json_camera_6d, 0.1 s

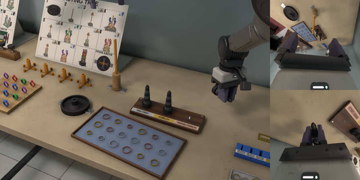R 301 19 969, 4 85 52, -93 22 -28, 18. L -99 -310 1055, 10 93 35, 92 -22 32, 94. Base. Camera 670, 0 -82 -57
{"right": {"position": [0.301, 0.019, 0.969], "rotation": [0.355, 0.474, -0.806, -0.934, 0.216, -0.284], "gripper": 0.018}, "left": {"position": [-0.099, -0.310, 1.055], "rotation": [-0.370, -0.291, 0.882, 0.924, -0.216, 0.316], "gripper": 0.094}, "base": [0.000, 0.000, 0.000]}

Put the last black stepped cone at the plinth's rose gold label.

{"right": {"position": [0.288, 0.015, 0.961], "rotation": [0.658, 0.286, -0.697, -0.743, 0.398, -0.538], "gripper": 0.000}, "left": {"position": [-0.099, -0.311, 1.055], "rotation": [-0.370, -0.291, 0.882, 0.924, -0.216, 0.316], "gripper": 0.094}, "base": [0.000, 0.000, 0.000]}
